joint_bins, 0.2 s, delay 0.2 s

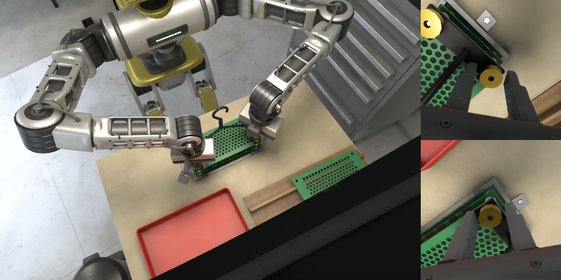R joints 111 24 -113 104 105 -73 96, 411 -68 80, 0 0 -100, -38 -92 0, 34. L joints 96 39 -96 109 94 -87 -169, 411 130 80, 0 0 -100, 85 52 0, 34. Torso joints 349. Base. Camera 705 -120 850, -41 14 -90, 43 90 -5

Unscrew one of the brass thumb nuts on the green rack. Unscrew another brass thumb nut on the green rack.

128 128 128 128 128 128 102 0 131 128 124 128 130 131 149 1 128 128 128 128
